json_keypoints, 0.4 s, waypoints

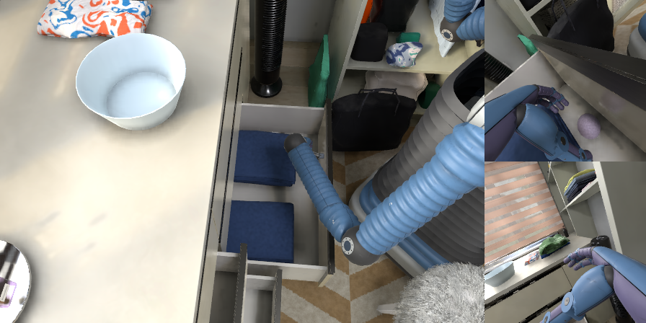R 533 -34 1103, -1 93 -36, 100 4 9, 116, tips 15 -27 139, 23 111 142, 6 111 142, -11 111 137. L 493 240 239, -25 2 -97, -55 82 16, 92, tips 15 12 142, 23 -95 142, 6 -96 142, -10 -97 138. Camera 48 951 1743, 37 -29 -88, -66 -76 -2
{"right": {"points": [533.8, -146.0, 1146.1, 465.0, -36.8, 1097.2, 600.6, -31.0, 1109.0], "thumb": [15.0, -27.0, 138.7], "index": [23.0, 110.7, 142.2], "middle": [6.1, 110.9, 142.1], "ring": [-10.6, 111.5, 137.5]}, "left": {"points": [522.6, 237.7, 355.4, 462.4, 286.4, 247.9, 523.9, 194.5, 230.2], "thumb": [15.4, 11.7, 141.8], "index": [22.9, -94.7, 142.2], "middle": [6.0, -95.9, 142.1], "ring": [-10.2, -97.1, 137.6]}}

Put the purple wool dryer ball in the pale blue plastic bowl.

{"right": {"points": [533.9, -146.0, 1146.0, 465.2, -36.7, 1097.2, 600.7, -31.0, 1109.1]}, "left": {"points": [511.1, 243.2, 251.5, 454.3, 277.2, 136.5, 507.2, 176.8, 136.7], "thumb": [15.4, 12.7, 140.8], "index": [22.9, -95.2, 142.1], "middle": [6.0, -96.3, 142.1], "ring": [-10.0, -96.9, 137.6]}}
